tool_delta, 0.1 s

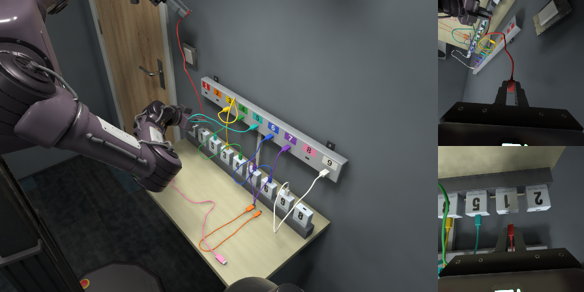R -66 653 942, 67 51 54, -63 0 78, 11. L -113 297 1047, 74 66 -13, 25 -10 96, 15. Base. Camera 796, 0 63 77, 100 0 0

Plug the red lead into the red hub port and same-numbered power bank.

R504499504500500500489 L507498505500500500486 B500500500
